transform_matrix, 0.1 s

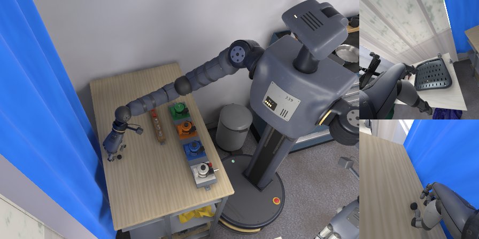R 620 -422 27, 0 -1 -100, 96 28 0, 19, tips 17 23 106, 17 71 107, 6 43 74, -10 40 66, -21 39 59. L 379 360 400, 0 0 -100, -100 0 0, 96, tips 15 12 123, 21 -106 124, 4 -106 125, -13 -107 122, -28 -104 102. Base. Camera 809 235 1199, -38 -43 -82, -75 66 0
right matrix: -0.276 0.961 0.002 0.620 0.961 0.276 -0.005 -0.422 -0.006 0.001 -1.000 0.027; gripper: 0.019; thumb: 0.017 0.023 0.106; index: 0.017 0.071 0.107; middle: 0.006 0.043 0.074; ring: -0.010 0.040 0.066; little: -0.021 0.039 0.059
left matrix: 0.001 -1.000 -0.001 0.379 -1.000 -0.001 0.000 0.360 0.000 0.001 -1.000 0.400; gripper: 0.096; thumb: 0.015 0.012 0.123; index: 0.021 -0.106 0.124; middle: 0.004 -0.106 0.125; ring: -0.013 -0.107 0.122; little: -0.028 -0.104 0.102
base: 0.000 0.000 0.000

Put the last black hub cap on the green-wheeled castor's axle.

right matrix: -0.276 0.961 -0.004 0.619 0.961 0.276 0.001 -0.422 0.002 -0.004 -1.000 0.004; middle: 0.006 0.043 0.075
left matrix: 0.001 -1.000 -0.001 0.380 -1.000 -0.001 0.000 0.360 0.000 0.001 -1.000 0.400
